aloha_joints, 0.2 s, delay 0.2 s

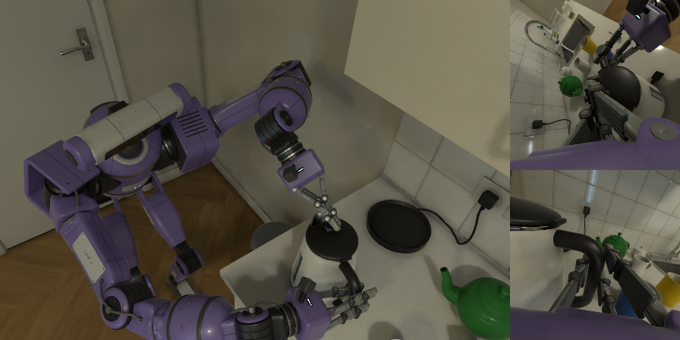R joints 110 24 -29 56 -78 50 -51, 799 247 141, 21 97 -14, 98 -20 5, 21. L joints 6 123 60 112 -104 70 22, 668 276 242, 82 10 -56, -27 -80 -53, 0. Torso joints 254. Camera 1000 -180 924, -58 41 -70, 57 82 1
[0.110, 2.150, 1.045, 1.948, -1.807, 1.227, 0.384, 0.00, 1.918, 0.421, -0.500, 0.983, -1.360, 0.868, -0.893, 0.17, 0.254]

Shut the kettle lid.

[0.106, 2.148, 1.040, 1.954, -1.811, 1.224, 0.388, 0.00, 1.918, 0.421, -0.499, 0.981, -1.357, 0.871, -0.885, 0.00, 0.254]
